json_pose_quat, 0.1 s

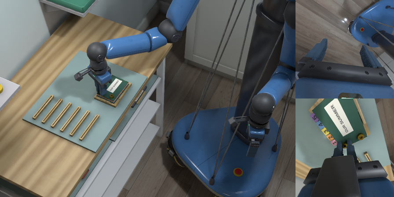R 541 -289 57, 0 0 -100, -4 100 0, 16. L 267 282 105, 3 -1 -100, -69 -72 -1, 94. Base. Camera 1164 850 1607, -38 -50 -78, -80 61 0
{"right": {"position": [0.541, -0.289, 0.057], "rotation": [0.001, 0.020, -1.000, -0.001], "gripper": 0.016}, "left": {"position": [0.267, 0.282, 0.105], "rotation": [0.000, -0.928, 0.373, -0.015], "gripper": 0.094}, "base": [0.000, 0.000, 0.000]}

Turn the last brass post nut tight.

{"right": {"rotation": [0.001, 0.002, -1.000, -0.001], "gripper": 0.031}}
